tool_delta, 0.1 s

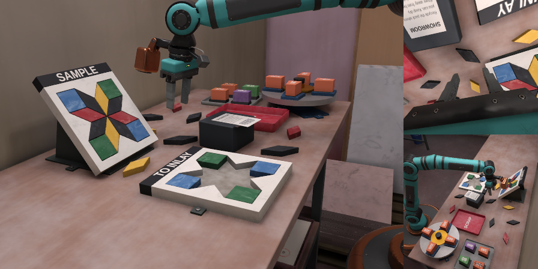R -74 244 962, -13 99 8, -55 0 -83, 54. Camera 367, -1 34 94, 100 3 0

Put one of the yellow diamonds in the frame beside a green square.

R436488531501508505500
